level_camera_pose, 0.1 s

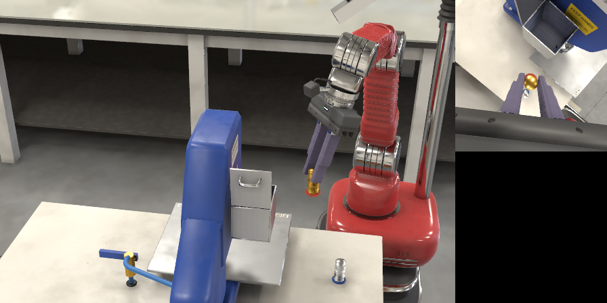R 182 806 1291, -26 96 -11, -38 1 93, 26. Camera 1135, 0 50 86, 100 0 0
R545701573474596489462501593026

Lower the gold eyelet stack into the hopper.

R539696569473596488462501593016
